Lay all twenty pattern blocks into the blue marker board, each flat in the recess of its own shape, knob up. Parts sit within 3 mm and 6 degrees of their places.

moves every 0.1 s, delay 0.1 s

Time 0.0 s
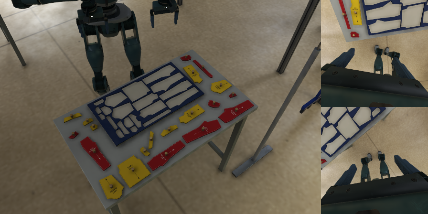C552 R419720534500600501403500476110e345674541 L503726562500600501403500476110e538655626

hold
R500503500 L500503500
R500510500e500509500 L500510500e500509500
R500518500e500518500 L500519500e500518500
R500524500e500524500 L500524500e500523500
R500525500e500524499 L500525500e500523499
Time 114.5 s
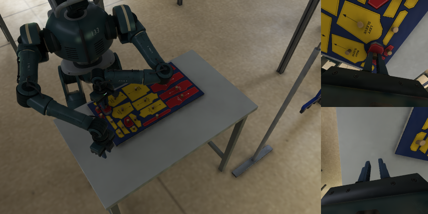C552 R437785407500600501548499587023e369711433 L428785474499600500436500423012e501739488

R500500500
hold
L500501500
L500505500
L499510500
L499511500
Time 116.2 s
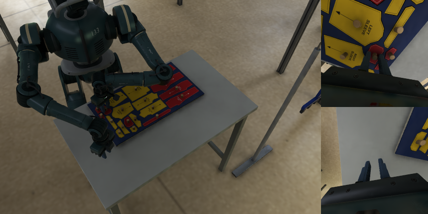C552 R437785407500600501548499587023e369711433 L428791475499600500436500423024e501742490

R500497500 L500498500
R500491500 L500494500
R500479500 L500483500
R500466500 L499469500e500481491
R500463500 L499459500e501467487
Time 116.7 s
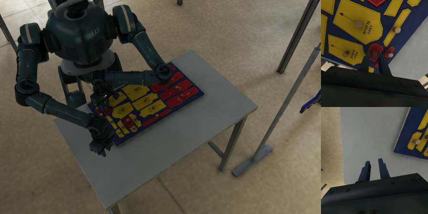C552 R437777407500600501548499588023e368706433 L428784475499600500436500423024e501739488

R500473500 L500456500e501461487
R500486500 L500463500e503465491
R500495500 L500477500e502474495
L500489500e502485498
R500500500 Le500494499
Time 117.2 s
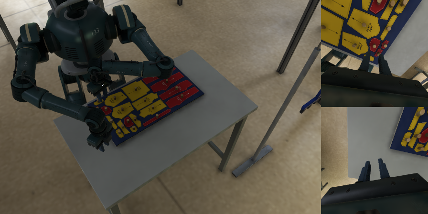C552 R437769407500600501548499588023e368702433 L428768474499600500436500423024e502723484

hold
hold
hold
hold
hold
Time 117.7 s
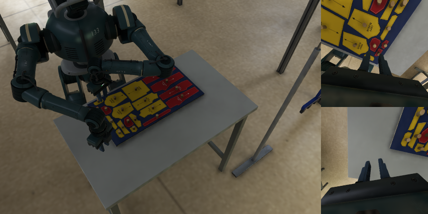C552 R437769407500600501548499587023e368702434 L428768474500600500436500423024e502723484

hold
hold
hold
hold
hold
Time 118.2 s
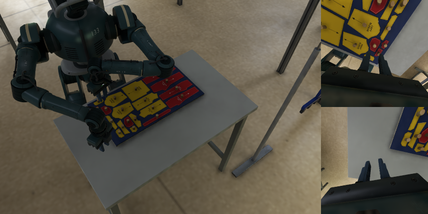C552 R437769407500600501548499588023e368702434 L428768474500600500436500423024e502723484

done
